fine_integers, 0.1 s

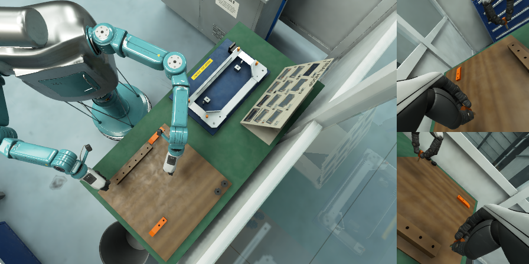R 605 70 141, 1 0 -100, 87 50 1, 5, tips 15 35 125, 21 54 125, 4 56 126. L 606 371 139, -1 1 -100, -86 50 1, 5, tips 15 -35 124, 21 -54 125, 4 -55 126. Base. Camera 726 463 1201, -22 6 -97, 23 97 0
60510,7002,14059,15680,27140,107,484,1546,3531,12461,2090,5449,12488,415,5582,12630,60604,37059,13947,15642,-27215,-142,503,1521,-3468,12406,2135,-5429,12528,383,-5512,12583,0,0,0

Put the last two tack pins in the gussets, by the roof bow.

60504,7007,14062,15679,27142,107,0,1523,4106,12304,2068,5255,12420,442,5179,12463,60609,37055,13968,15650,-27228,-148,0,1512,-4021,12249,2104,-5144,12430,410,-5142,12455,16,399,79
